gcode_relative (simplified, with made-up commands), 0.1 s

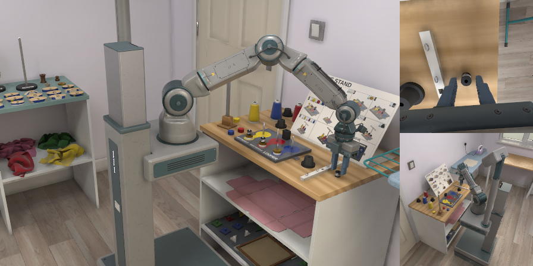R 490 -437 791, 0 1 -100, -1 -100 -1, 34. Base. Camera -706 -1329 1524, 50 77 -39, 84 -54 1

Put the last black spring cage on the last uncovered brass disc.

G91 G1 X-0.2 Y0.4 Z-4.1
